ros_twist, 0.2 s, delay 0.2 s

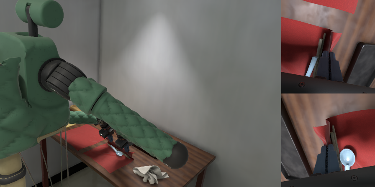R 542 -187 55, 37 1 -93, -93 -1 -37, 2. L 543 -27 54, 38 0 -93, 93 0 38, 2. Base. Camera -443 -1088 957, 71 60 -35, 67 -74 9

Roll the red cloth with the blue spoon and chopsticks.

right_twist: {linear: {x: -0.046, y: -0.001, z: -0.020}, angular: {x: -0.03, y: -0.32, z: 0.00}}
right_gripper: {position: 0.003}
left_twist: {linear: {x: -0.046, y: -0.001, z: -0.018}, angular: {x: 0.00, y: -0.29, z: 0.00}}
left_gripper: {position: 0.003}
cmd_vel: {linear: {x: 0.000, y: 0.000}, angular: {z: 0.00}}
